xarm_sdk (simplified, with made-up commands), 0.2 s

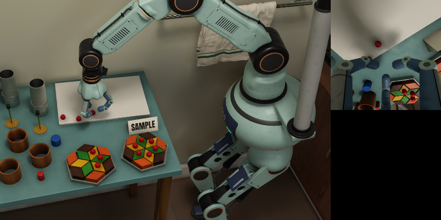R 540 -48 68, 0 1 -100, -44 90 0, 30, tips 0 -23 132, 20 12 133, -20 12 133. Base. Camera 638 1125 1248, -21 -68 -70, -97 22 8
arm.set_servo_cartesian([539.6, -47.7, 68.3, 179.8, 0.3, -153.6])
arm.set_gripper_position(182)
arm.move_thumb(0.0, -23.4, 132.3)
arm.move_index(20.2, 11.5, 132.6)
arm.move_middle(-20.1, 11.6, 132.7)
base.move(0.0, 0.0, 0.0)

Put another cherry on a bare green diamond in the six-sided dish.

arm.set_servo_cartesian([535.7, -81.1, 54.9, 180.3, 0.0, -155.0])
arm.set_gripper_position(181)
arm.move_thumb(0.0, -23.5, 132.3)
arm.move_index(20.2, 11.4, 132.5)
arm.move_middle(-20.1, 11.7, 132.6)
base.move(0.1, 0.0, 0.0)
